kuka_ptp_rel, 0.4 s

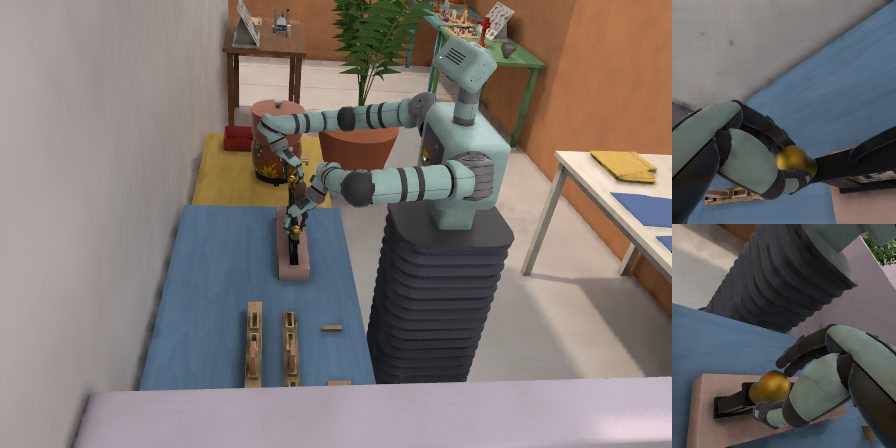R joints 54 46 -41 62 151 -139 -62, 467 -285 179, 0 0 -100, -76 65 0, 41, tips 13 12 105, 18 66 105, 3 66 105. L joints 87 28 -95 98 85 -104 155, 473 36 180, 0 0 -100, -89 -45 0, 23, tips 14 -21 104, 17 -56 105, 4 -56 105. Torso joints 365. Base. Camera 595 1384 1113, -15 -82 -55, -99 12 9

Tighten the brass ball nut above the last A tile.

R: PTP_REL {A1 -2.92, A2 1.45, A3 3.49, A4 2.94, A5 -4.39, A6 7.51, A7 3.18}
R: GRIP(25.5)
R: SET_thumb({thumb_x 0.1, thumb_y 3.0, thumb_z 0.0})
R: SET_index({index_x 0.0, index_y -4.6, index_z 0.0})
R: SET_middle({middle_x 0.0, middle_y -4.7, middle_z 0.0})
L: PTP_REL {A1 -2.10, A2 3.04, A3 0.90, A4 3.33, A5 -7.68, A6 5.91, A7 -10.61}
L: GRIP(7.6)
L: SET_thumb({thumb_x -0.7, thumb_y 1.0, thumb_z 0.1})
